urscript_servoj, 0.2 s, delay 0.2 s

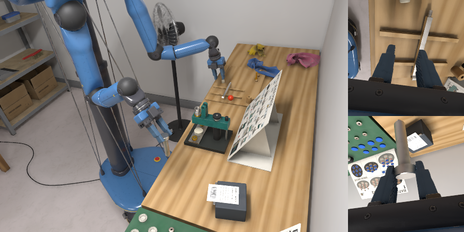R joints 20 -7 131 3 -81 -4, 489 -351 1053, 66 -18 -73, 26 97 0, 33. L joints 27 6 95 4 -89 -117, 473 399 878, 20 3 -98, 98 -2 20, 37. Torso joints 770. Base. Camera 884 -978 1717, -38 69 -61, 91 41 -10
servoj([0.3491, -0.1183, 2.2837, 0.0598, -1.4142, -0.0777]) # right
rq_move(166) # right
servoj([0.4701, 0.0976, 1.6518, 0.0645, -1.5597, -2.0507]) # left
rq_move(155) # left
set_torso([0.770])
set_base([0.000, 0.000, 0.0000])

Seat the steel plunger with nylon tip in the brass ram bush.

servoj([0.3531, -0.1205, 2.2873, 0.0628, -1.4137, -0.0800]) # right
rq_move(254) # right
servoj([0.6176, 0.3555, 1.2362, 0.1022, -1.6281, -1.9371]) # left
